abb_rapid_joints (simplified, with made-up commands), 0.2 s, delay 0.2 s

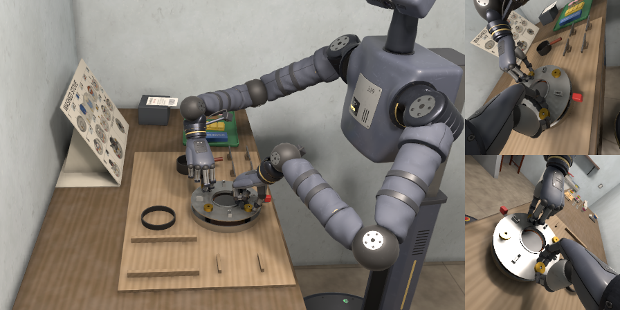R joints 50 32 -53 87 85 -77 -53, 522 -98 926, -1 -1 -100, -5 100 -1, 17, tips 14 32 124, 24 64 125, 6 65 125, -10 40 62, -21 40 55. L joints 43 35 -64 122 43 -70 21, 424 27 926, 0 1 -100, -61 79 1, 17, tips 17 -31 123, 23 -63 124, 6 -64 125, -10 -40 62, -21 -40 56. Torso joints 756. Base. Camera 798 1145 1732, -24 -84 -48, -97 24 5
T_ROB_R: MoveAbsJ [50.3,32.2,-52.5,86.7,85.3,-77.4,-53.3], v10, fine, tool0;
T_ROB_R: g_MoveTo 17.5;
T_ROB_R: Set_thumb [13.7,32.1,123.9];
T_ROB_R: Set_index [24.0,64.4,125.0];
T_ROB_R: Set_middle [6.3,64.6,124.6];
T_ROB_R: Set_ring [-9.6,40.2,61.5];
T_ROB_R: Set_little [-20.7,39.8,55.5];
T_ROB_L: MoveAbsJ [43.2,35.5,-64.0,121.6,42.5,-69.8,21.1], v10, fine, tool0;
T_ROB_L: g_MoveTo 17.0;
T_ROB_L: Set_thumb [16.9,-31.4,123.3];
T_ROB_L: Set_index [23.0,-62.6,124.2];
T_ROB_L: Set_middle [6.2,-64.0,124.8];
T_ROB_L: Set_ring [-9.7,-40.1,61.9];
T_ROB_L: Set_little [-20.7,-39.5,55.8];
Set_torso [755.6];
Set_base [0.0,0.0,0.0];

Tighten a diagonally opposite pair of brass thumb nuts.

T_ROB_R: MoveAbsJ [37.0,34.1,-45.1,107.3,47.2,-70.7,5.9], v500, fine, tool0;
T_ROB_R: g_MoveTo 3.9;
T_ROB_R: Set_thumb [17.0,37.1,123.0];
T_ROB_R: Set_index [23.1,62.4,125.0];
T_ROB_R: Set_middle [6.3,62.5,124.6];
T_ROB_R: Set_ring [-9.5,41.1,56.8];
T_ROB_R: Set_little [-21.0,40.6,52.3];
T_ROB_L: MoveAbsJ [53.8,34.5,-68.3,105.2,83.8,-66.7,-38.1], v400, fine, tool0;
T_ROB_L: g_MoveTo 1.5;
T_ROB_L: Set_thumb [14.9,-44.4,119.3];
T_ROB_L: Set_index [23.1,-58.1,123.1];
T_ROB_L: Set_middle [5.4,-56.4,121.6];
T_ROB_L: Set_ring [-9.6,-40.1,58.0];
T_ROB_L: Set_little [-20.8,-39.8,52.9];
